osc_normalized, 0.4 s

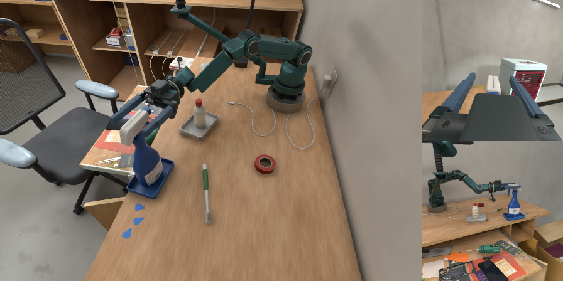R 447 -399 223, 96 -27 4, -27 -96 0, 80. Camera 762 -156 557, -66 -13 -74, -19 98 -1

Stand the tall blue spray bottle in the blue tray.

[-0.262, 0.076, 0.293, 0.000, 0.000, 0.000, -1.00]
